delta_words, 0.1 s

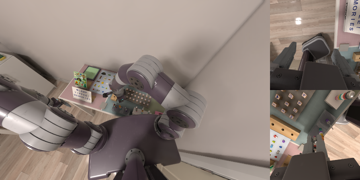R -105 663 290, 0 100 2, 45 2 -89, 12. L -487 619 184, -1 100 0, 56 0 83, 94. Base. Camera 854, 0 87 49, 100 0 0

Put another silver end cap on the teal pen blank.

R left 13 down 5 near 27 tipnear 1 ccw 1 close 11 L right 0 B500500500
